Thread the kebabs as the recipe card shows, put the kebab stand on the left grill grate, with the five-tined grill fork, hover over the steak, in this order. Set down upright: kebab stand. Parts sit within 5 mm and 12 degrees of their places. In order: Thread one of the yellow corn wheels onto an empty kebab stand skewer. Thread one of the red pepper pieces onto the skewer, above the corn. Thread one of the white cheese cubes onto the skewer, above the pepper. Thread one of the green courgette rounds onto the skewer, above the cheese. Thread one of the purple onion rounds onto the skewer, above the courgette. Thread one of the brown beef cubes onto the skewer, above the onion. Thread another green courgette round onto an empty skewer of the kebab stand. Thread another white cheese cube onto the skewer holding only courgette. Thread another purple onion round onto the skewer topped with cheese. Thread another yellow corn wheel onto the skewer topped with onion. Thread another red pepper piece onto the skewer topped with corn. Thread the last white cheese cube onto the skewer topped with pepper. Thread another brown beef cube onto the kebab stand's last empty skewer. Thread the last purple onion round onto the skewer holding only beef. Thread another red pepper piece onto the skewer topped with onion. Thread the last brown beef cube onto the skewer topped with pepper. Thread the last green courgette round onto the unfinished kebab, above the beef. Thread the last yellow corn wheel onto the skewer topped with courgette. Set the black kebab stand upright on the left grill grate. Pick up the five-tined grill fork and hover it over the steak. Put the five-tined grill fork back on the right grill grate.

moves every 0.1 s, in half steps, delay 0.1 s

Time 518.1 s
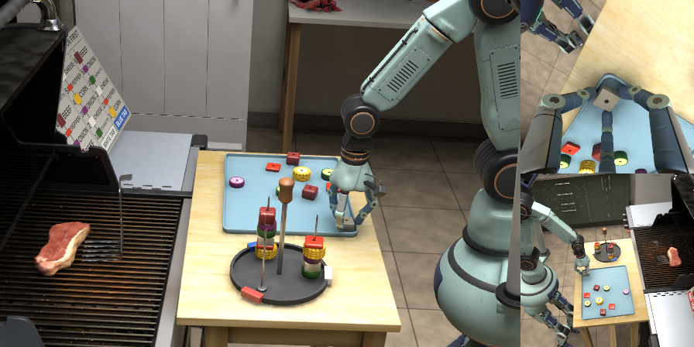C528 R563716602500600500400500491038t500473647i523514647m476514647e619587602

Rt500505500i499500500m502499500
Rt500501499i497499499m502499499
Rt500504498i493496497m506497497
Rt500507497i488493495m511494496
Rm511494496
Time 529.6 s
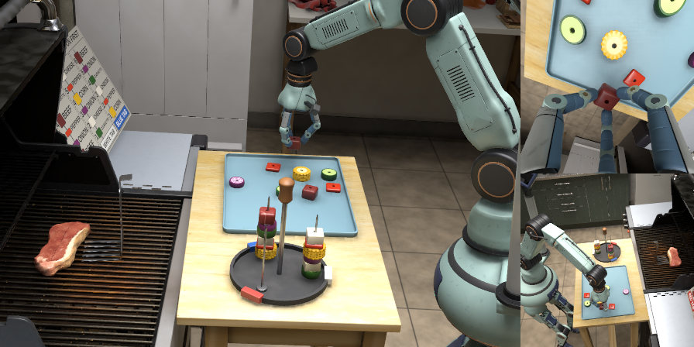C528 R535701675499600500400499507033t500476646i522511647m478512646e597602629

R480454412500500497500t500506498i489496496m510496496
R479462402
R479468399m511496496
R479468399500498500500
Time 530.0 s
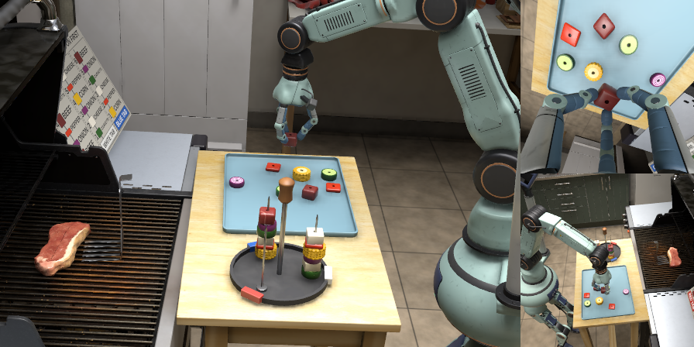C528 R531691655501600501400501507033t500476646i522512647m478512646e602596619

R477468400
R477468400
R477468400499500499500
R479466399
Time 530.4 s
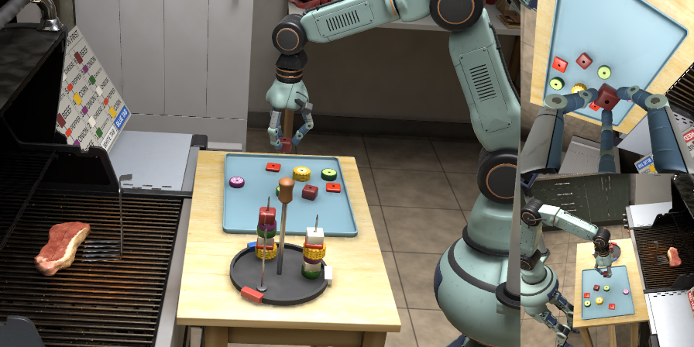C528 R526683632501600502400501506033t500476646i522512647m479512646e605593611

R477468400
R477468400500500500500
R479468402
R477468400
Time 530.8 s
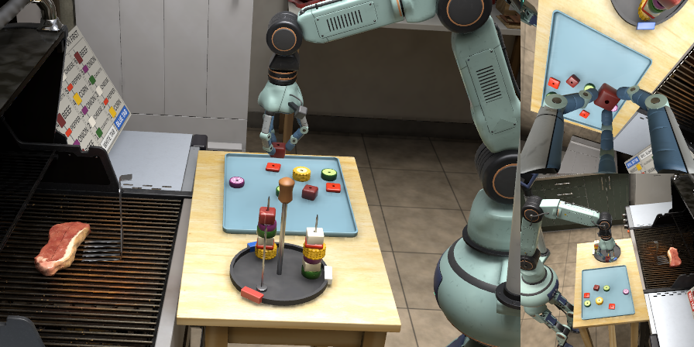C528 R521676610501600503400501507033t500476646i522512647m479512646e605592604

R477468400499500499500
R479468399
R477468400
R477468400
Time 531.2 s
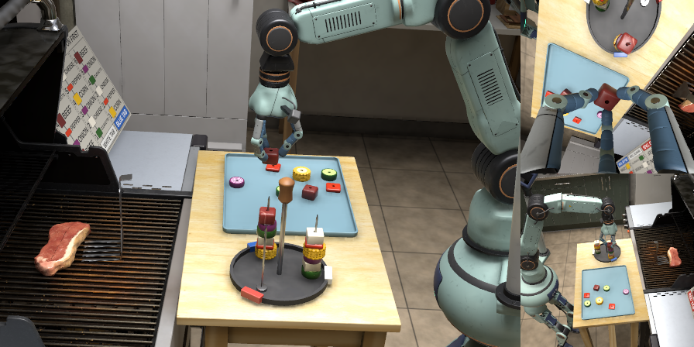C528 R517669587502600503400502507033t500476646i522512647m479512646e602594598

R479468399
R480470400500500500500
R483474398
R489478398500498500500
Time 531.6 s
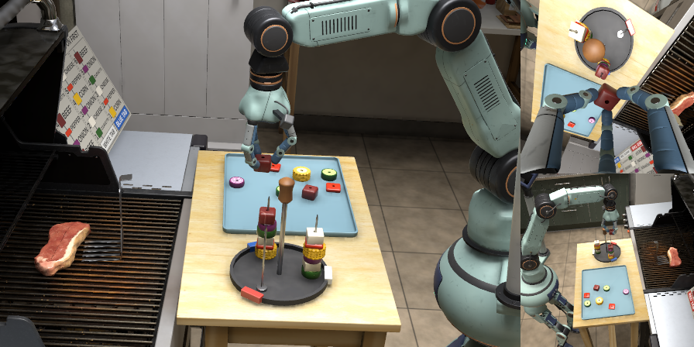C528 R513661565502600503400502507033t500476646i522512647m479512646e595597591

R504488402
R517500413499500499500
R520506437
R518510464
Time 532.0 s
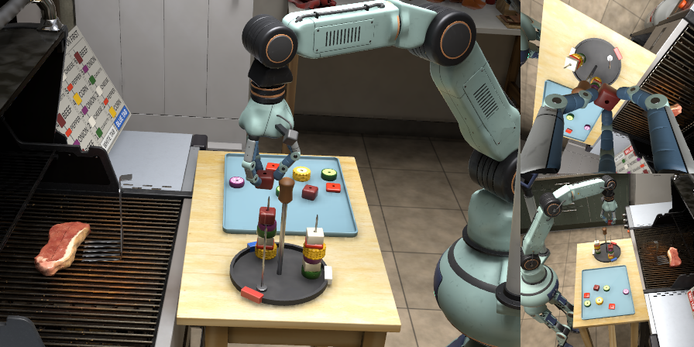C528 R515660545503600504400502506033t500476646i522512647m479512646e591602581

R512506483500500500500
hold
hold
Ri488496496m511497497
hold
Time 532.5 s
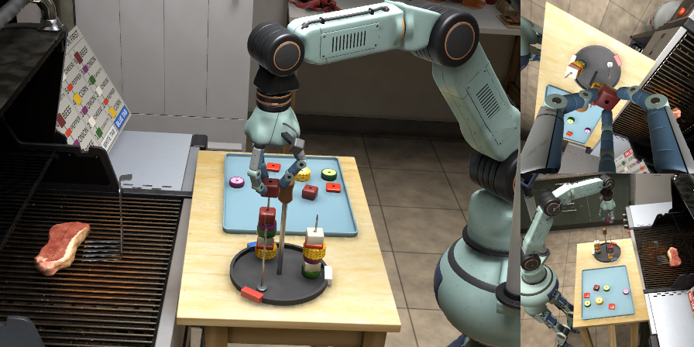C528 R516661541502600504400502506033t500476646i522512647m479512646e592602579

hold
R499514501
R497532500
R497554500
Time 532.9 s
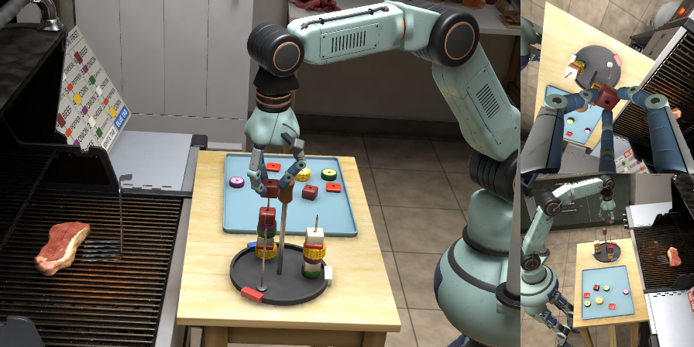C528 R516662541502600504400502506033t500477646i522512647m479512647e592602579

R497568500
R497564500
R500552500
R501544501
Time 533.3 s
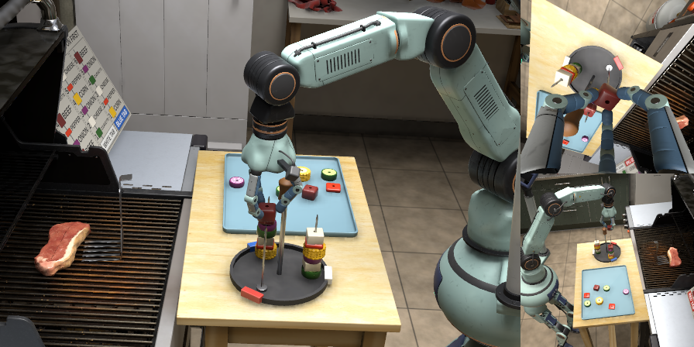C528 R516675541503600504400503506033t500477646i522512647m479513647e590603579

R500546500
R500558500
R500572500
R500578500
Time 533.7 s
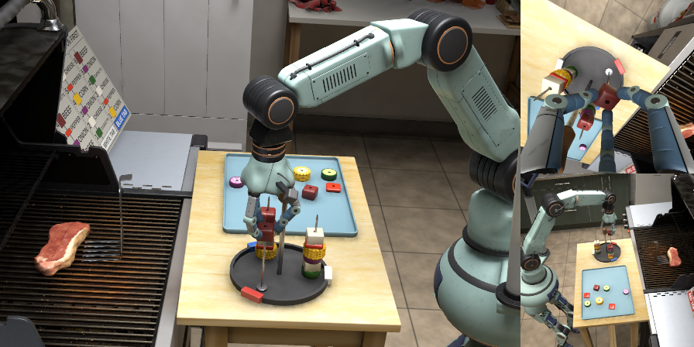C528 R516686541503600504400502506033t500477646i522512647m479513647e588604579

R500574500
R500556500
R500536500
R503520500
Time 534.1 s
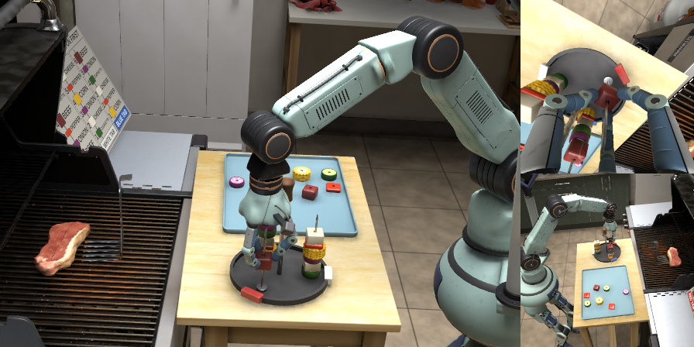C528 R516702541503600504400502506033t500477646i522512647m479513647e585607577

hold
hold
hold
Rt500504499i490497497m509497497
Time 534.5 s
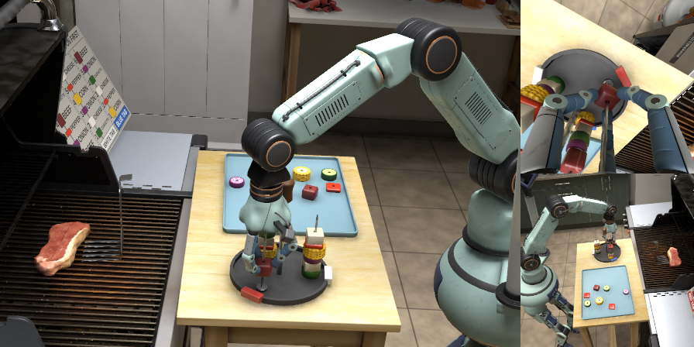C528 R516704541503600504400502506033t500477646i522512647m479513647e584608577

Rt500501500i497499499m503499499
Rt500499500i501500500m499501500
Rt500497500i503502500m497502500
Rt500495500i504502500m496503500
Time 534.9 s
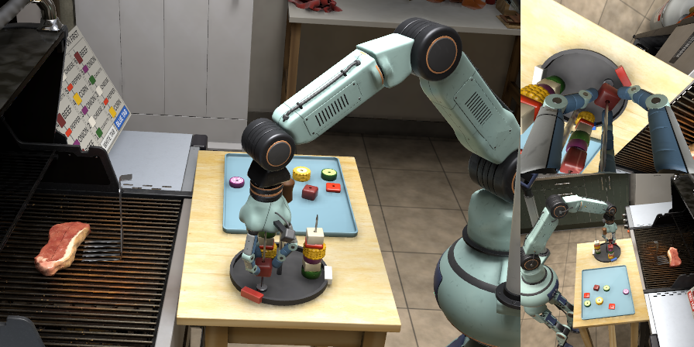C528 R516704541503600504400502506036t500476646i524513647m477513647e584608577

Rt500493500i505503499m494503499
Ri503502499m496502499
hold
Ri500501500
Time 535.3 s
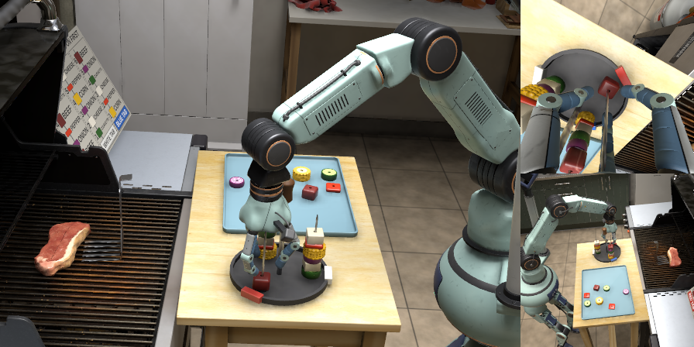C528 R516704541502600504400502506047t500469646i528515646m472516646e584608577

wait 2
R500484500t500501500i497499500m503498500
R500464500t500505499i493496498m507496498
R500438500t500501500i498499500m502499500
R500416500t500499501i502501501m499501501
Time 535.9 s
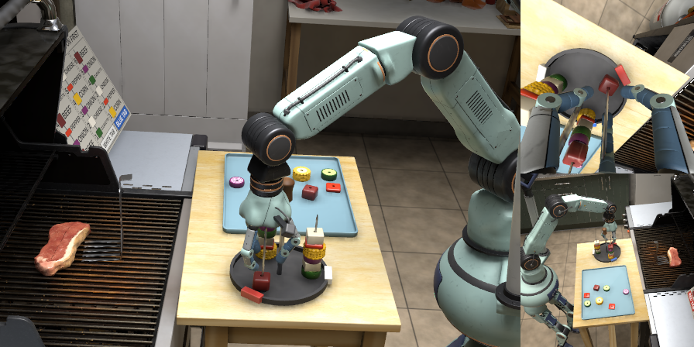C528 R516700541502600504400502506044t500470646i525515646m474515646e586606578

R496402501i504502501
R490396504
R474404511500498500500
R460418524m499500500
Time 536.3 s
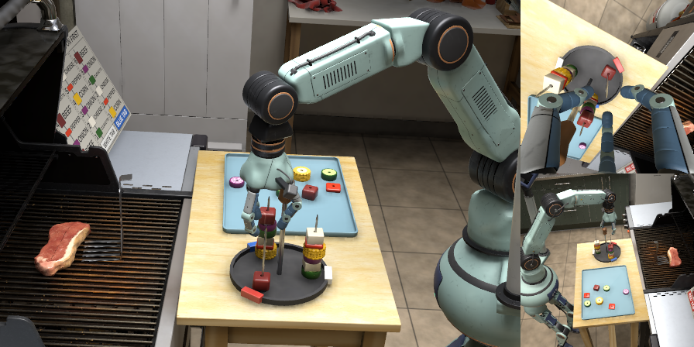C528 R515679542502600504400502506046t500469647i527516647m474515647e589603579

R455450551499498499500
R460482577500496500500
R473508594500496500500
R486526601499496501500
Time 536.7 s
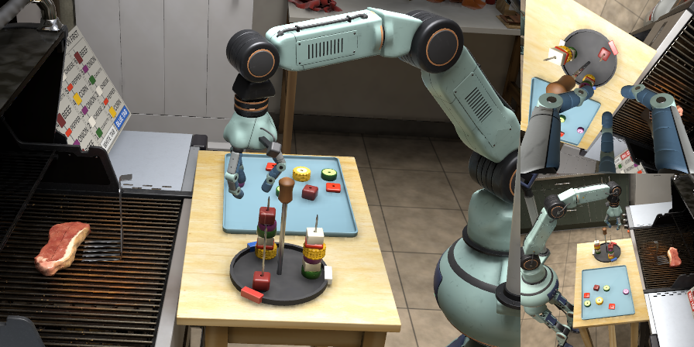C528 R506667552502600503400502504047t500469647i527516647m473516647e586605582

R494538602
R497540602500498500500
R497542602500496500500
R496542603501496501500
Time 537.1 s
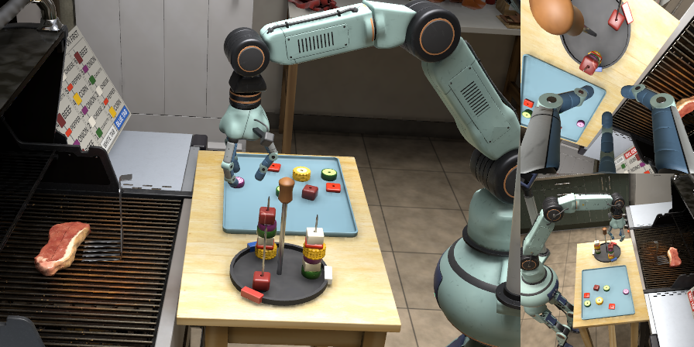C528 R504675574502600502400502501047t500469647i527516647m473515647e587603592

R496542600501496501500
R497540599
R497540599500498500500
R497542602499496501500
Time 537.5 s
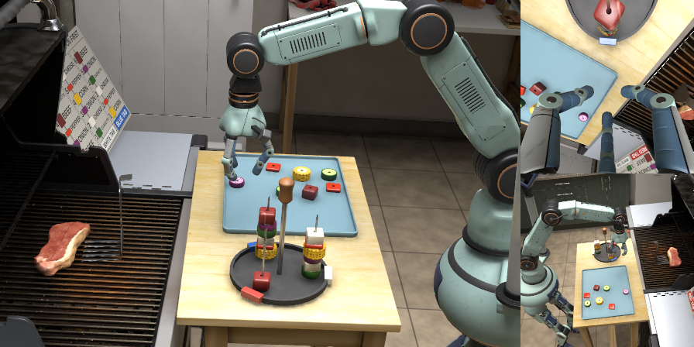C528 R503684597501600501400501498047t500469647i527516647m473515647e587603600

R496542603
R496540603501496501500
R496542600
R496542598501498501500
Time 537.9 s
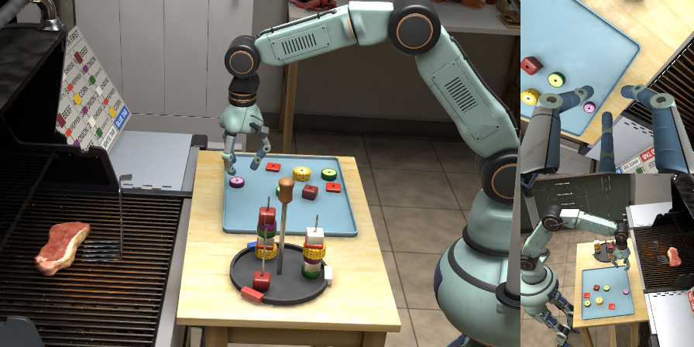C528 R502693619501600500400501496047t500469647i527516647m473515647e584606609

R496540595500496500500
R498534588
R498526565501498501500
R499518540
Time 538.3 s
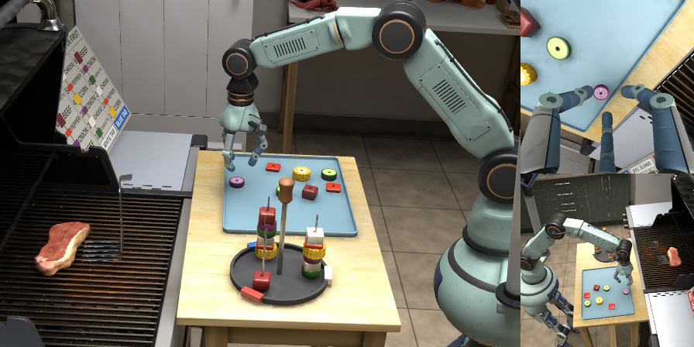C528 R501702640501600500400501493047t500469647i527516647m473515647e579612618

R501508518
hold
hold
R499500499
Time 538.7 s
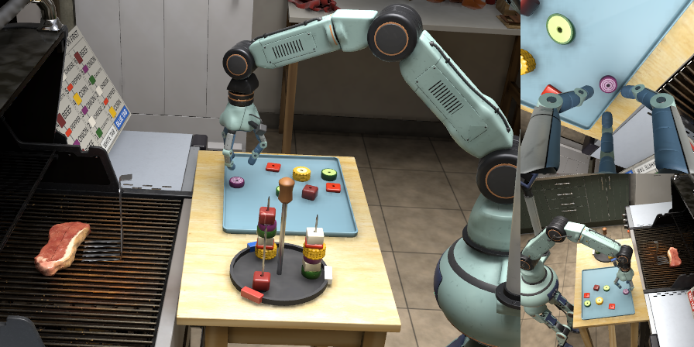C528 R500704646500600500400500493047t500469647i527516647m473515647e579614620

hold
hold
hold
R501514499
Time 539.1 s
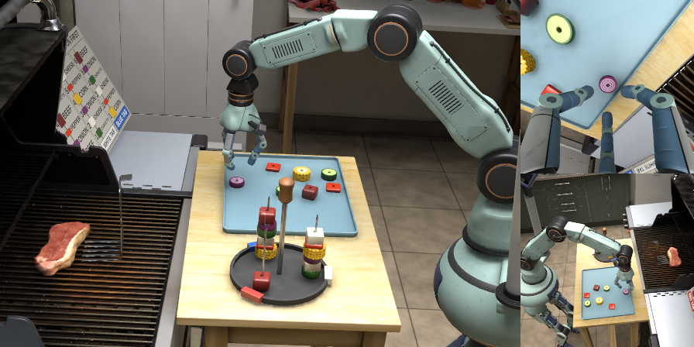C528 R500704645500600500400500493047t500469647i527516647m473515647e578614620

R501530499
R500546500
R499552501499500501500
R500548500
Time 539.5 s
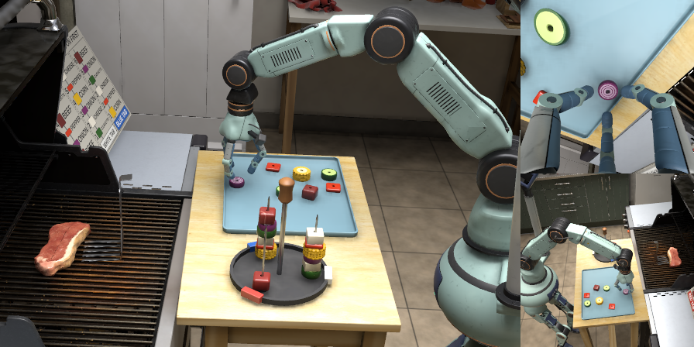C528 R500712645500600500400500493047t500469647i527516647m473515647e577615621

R500532500
R500516500
hold
hold
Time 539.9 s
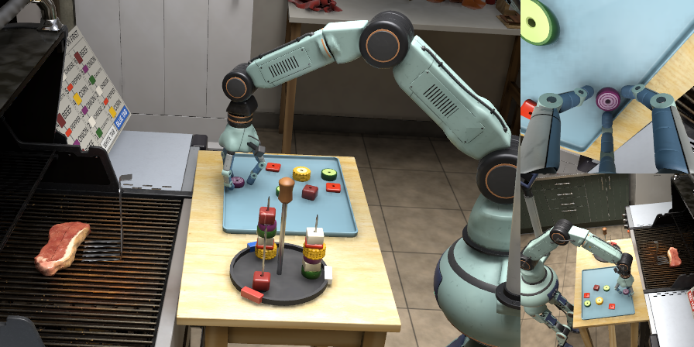C528 R500718645500600500400500493047t500469647i527516647m473515647e575618622

hold
Rt500506500i496497500m505497500
hold
Rt500506500i496498500m505497500
Rt500506500i496498500m505497500
Rt500506500i496498500m505497500
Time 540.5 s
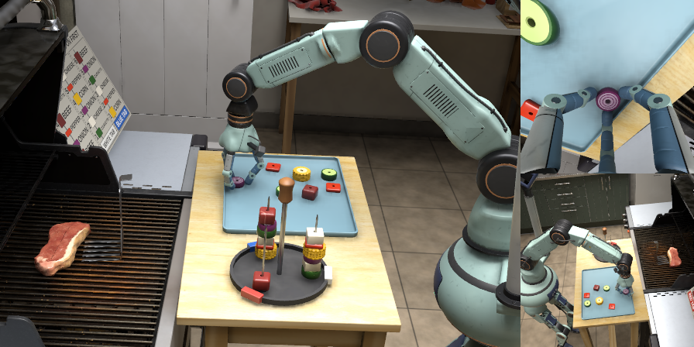C528 R500718645500600500400500493037t500474647i524513647m477513647e575618622

Rt500501500i496498500m503499500
Rt500503498i496498498m505497498
Rt500507496i492495496m509495495
Rt500509496i490494495m511494494
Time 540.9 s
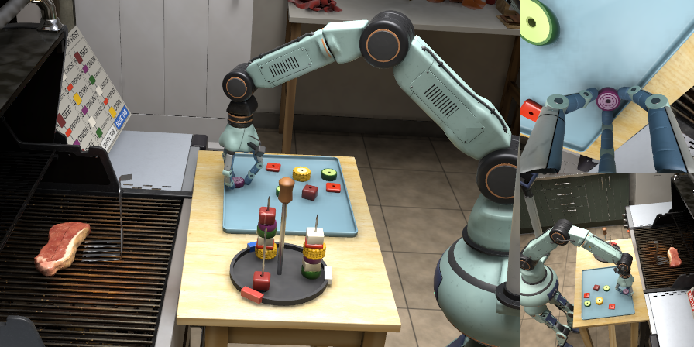C528 R500718645500600500400500493033t500476647i522513647m479512647e575618622

Rm510494495
R500492500
R500478500
R499456496
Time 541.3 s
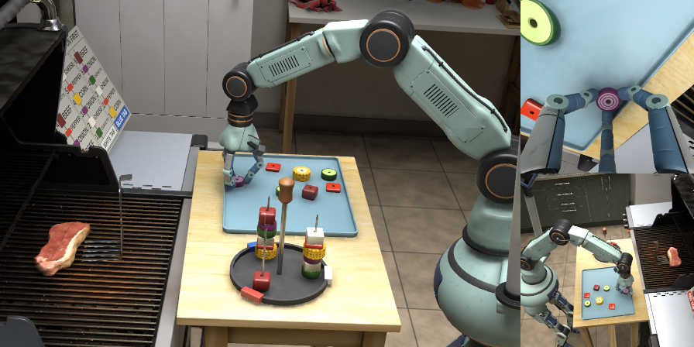C528 R500717645500600500400500493032t500477646i522513646m480512646e575618621

R499430490
R499418473
R501422446501502499500
R501432425501504499500
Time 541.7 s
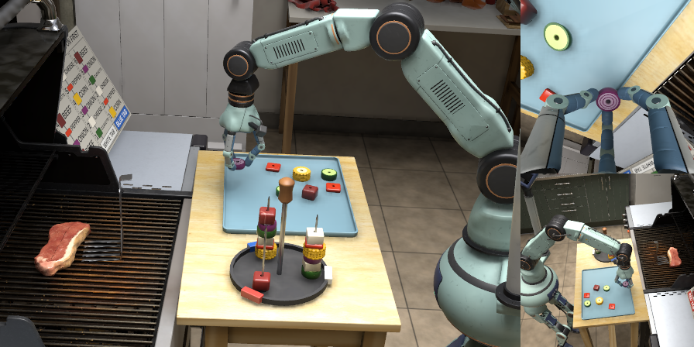C528 R500702641500600500400500493032t500477646i522512646m480511646e579613619

R501444414
R501450408500502497500
R501450405500504497500
R500452404500504500500
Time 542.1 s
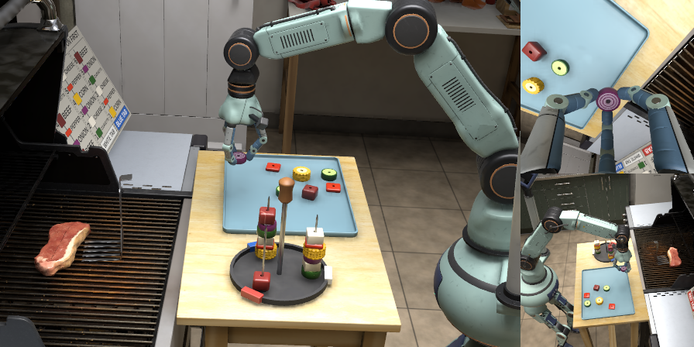C528 R501689622501600501400501496032t500477646i522512646m480511646e584606610

R500452404500504500500
R500452407
R500450407499502499500
R500452407499504499500
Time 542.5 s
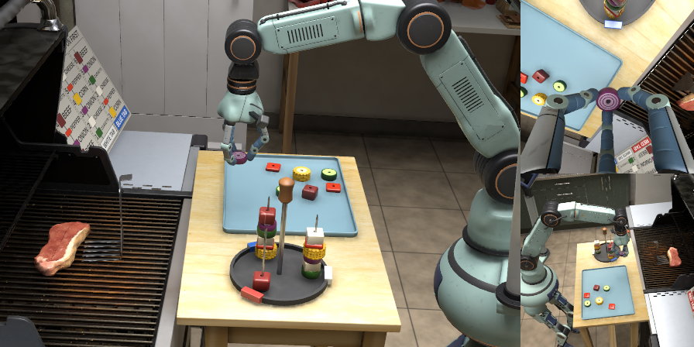C528 R501678600501600502400501498032t500477646i522512646m480511646e587603602

R501452405500504500500
R501452405
R501452405501504499500
R504460405
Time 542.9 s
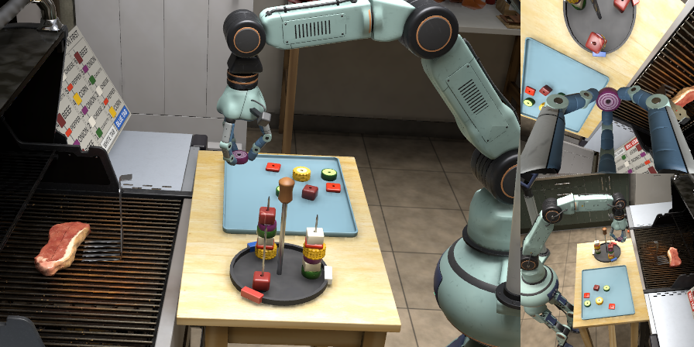C528 R502667580501600503400501501032t500477646i522512646m480511646e587603594

R510468403499504499500
R523482402499504499500
R535502403
R542518411500502500500
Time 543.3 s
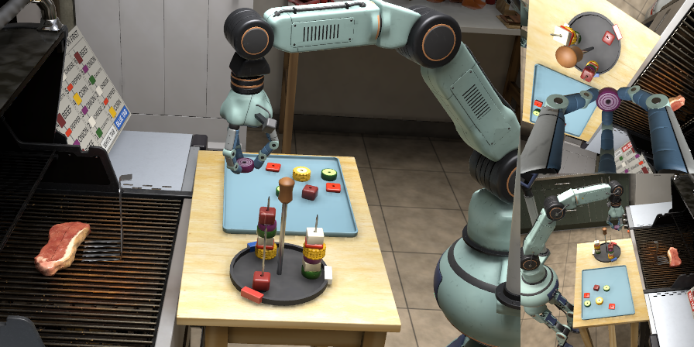C528 R506662558502600503400502504032t500477646i522512646m480511646e586604586

R546532423500504500500
R541534442
R529524464499502499500
R516514479
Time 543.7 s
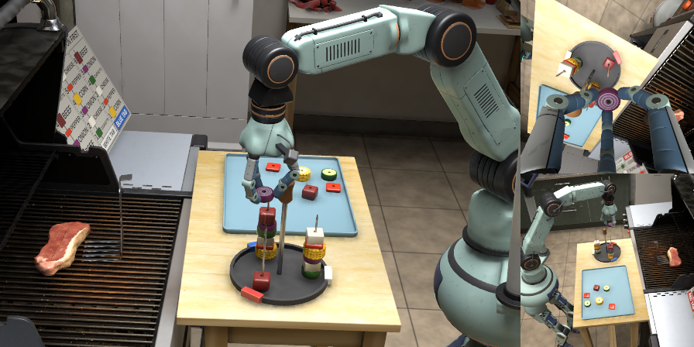C528 R515668543502600504400502506032t500477646i522512646m480511646e591602580

hold
hold
hold
hold
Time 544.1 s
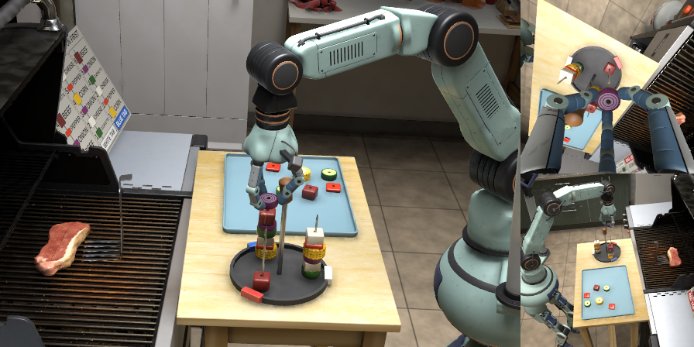C528 R516669541502600503400502506032t500477646i522512646m480511646e591602580

Ri489495496m509495497
hold
hold
R500514500
R500532500
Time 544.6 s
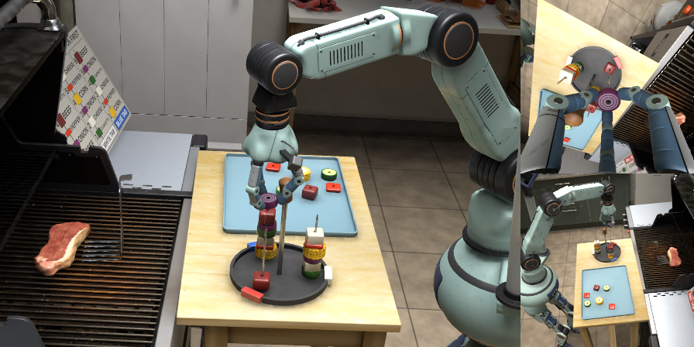C528 R516669541502600503400502506032t500477646i522513646m480512647e591602580

R499548501
R499556501
R500550500
R501542501
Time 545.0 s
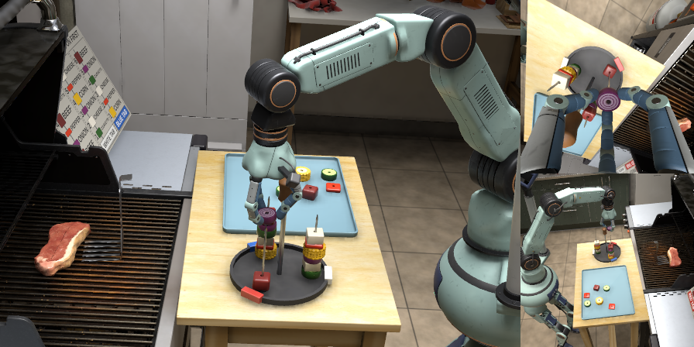C528 R516679541503600503400502506032t500477646i522513646m480512647e590602580

R501550501
R500564500
R501572499
R501574499
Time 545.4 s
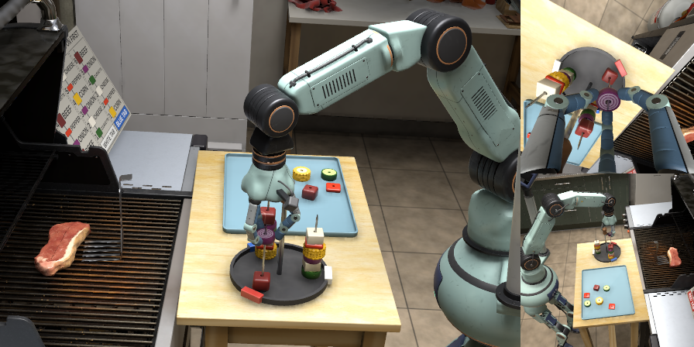C528 R516690542503600503400502506032t500478646i522513646m479512647e588604579

R500558500
R500540500t500507498i490493496m510495496
R500520500
hold
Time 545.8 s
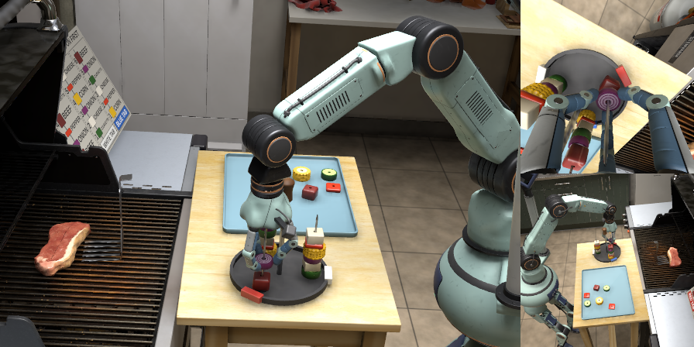C528 R516703541503600503400502506032t500478646i522513646m480512647e585607577

hold
hold
Rt500504499i495497498m505497498
R500498500t500500499i499500500m500500501
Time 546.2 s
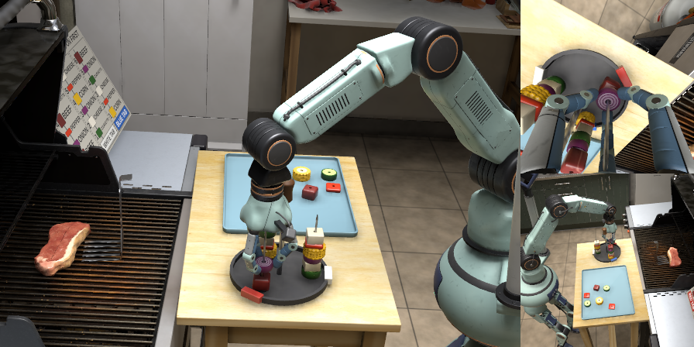C528 R516704541502600503400502506032t500477647i522512646m480512647e585607577

Rt500498500i502501500m498501500
Rt500496500i503502500m496502500
Rt500493500i506503500m494503499
Ri505503500
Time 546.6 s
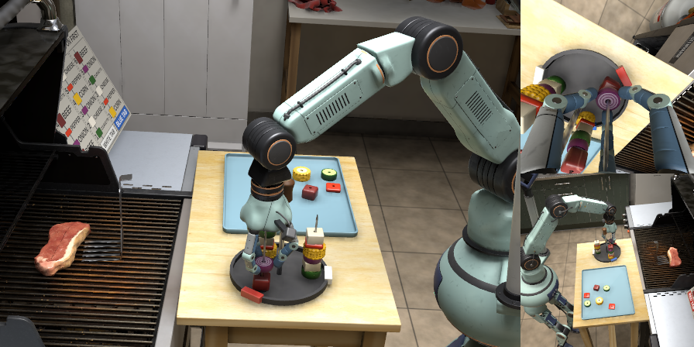C528 R516704541502600503400502506038t500474647i525514647m477513647e585607577

Ri501501500m497502500
Rt500499500
hold
hold
R500486500t500497500i503502500m497502500
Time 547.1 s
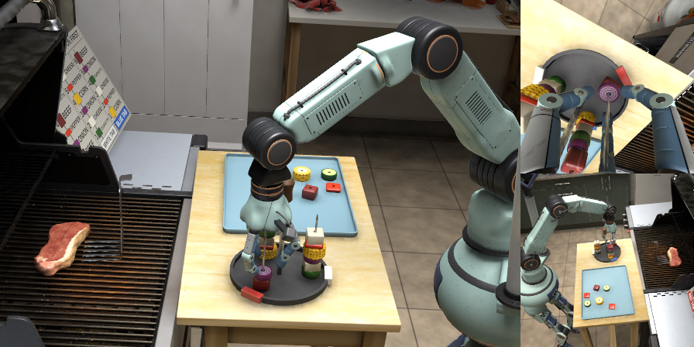C528 R516704541502600503400502506046t500469647i527515647m473515647e585607577

R500468500
R500440500t500497500
R500418500
R500404500
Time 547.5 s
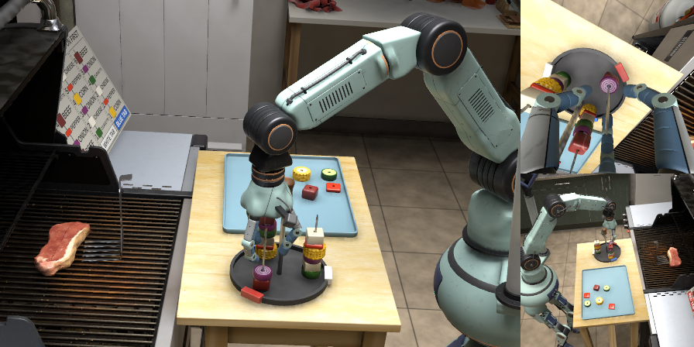C528 R516694541502600503400502506052t500466647i530517647m471517647e587605578

R500400503
R497396508
R497398517
R496406531500502500500
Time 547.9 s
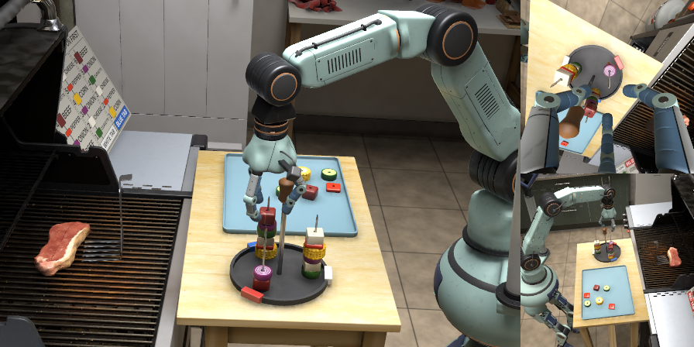C528 R516672543502600503400502506053t500466647i530517647m470517647e591602580

R494416547
R495444571500502500500
R498478588500504500500
R503506596
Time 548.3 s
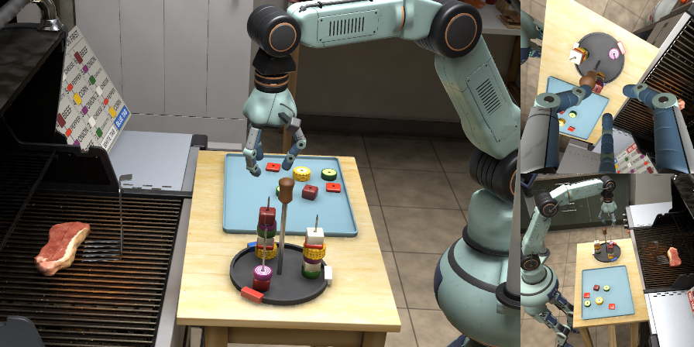C528 R515657555502600502400502508053t500466647i530517647m470517647e594599585

R507526598
R507538598500502500500
R507540595501504501500
R509542596
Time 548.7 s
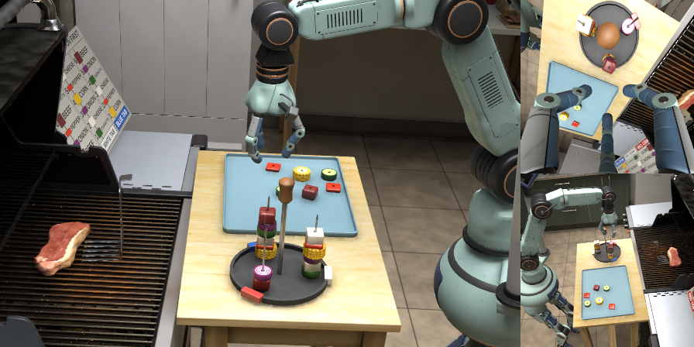C528 R516663577502600502400502510053t500466647i530517647m470517647e599595594

R509544596500502500500
R507544595500502500500
R507542595501502501500
R509542596501504501500
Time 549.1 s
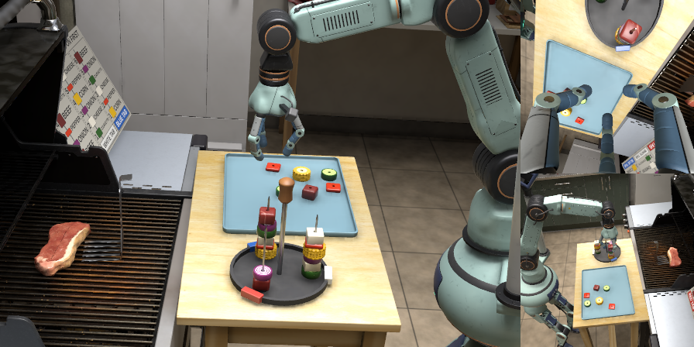C528 R518672598501600501401501511053t500466647i530517647m470517647e602594600

R507542595
R509544596500502500500
R509544596500502500500
R509544596
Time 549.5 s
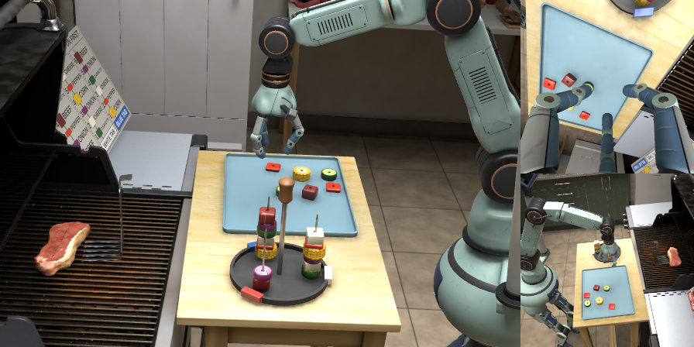C528 R519682619501600501401501513053t500466647i530517647m470517647e601594606

R507544595501502501500
R507544595501504501500
R507542595
R507544598501502501500
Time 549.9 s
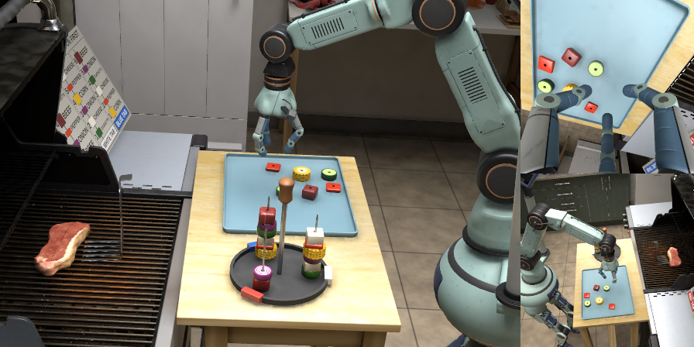C528 R521692641501600500401501515053t500466647i530517647m470517647e597597613

R507542595
R507540589500502500500
R506536579500502500500
R505528558501502501500
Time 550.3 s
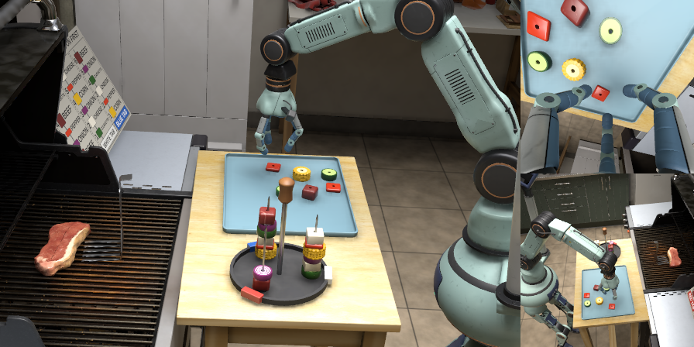C528 R522701661500600499401501517053t500466647i530517647m470517647e592603623

R505516537
R502508517
hold
hold
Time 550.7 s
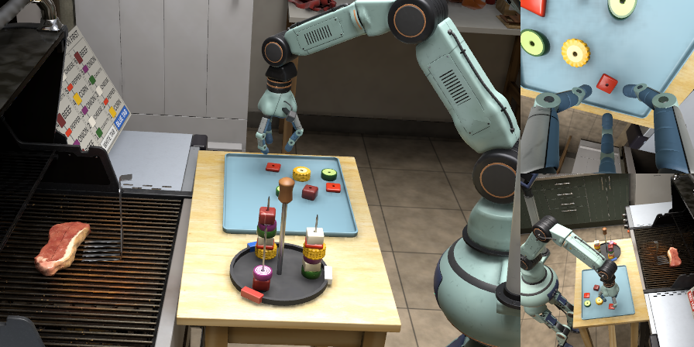C528 R523704668500600500401500517053t500466647i530517647m470517647e591606628

hold
hold
R500514500
R500530500
